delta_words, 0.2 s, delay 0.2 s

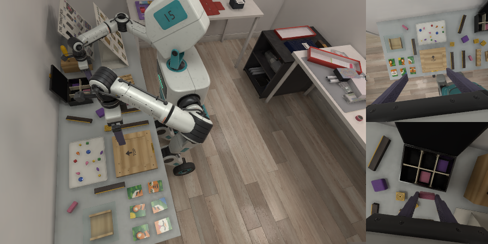R -496 1016 909, 2 100 0, -35 1 94, 54. L -176 696 385, 0 100 0, -28 0 96, 128. Base. Camera 1121, 9 85 52, 99 -10 0

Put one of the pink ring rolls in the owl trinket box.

R left 61 down 15 near 41 cw 6 tipleft 1 close 7 L right 0 tipaway 0
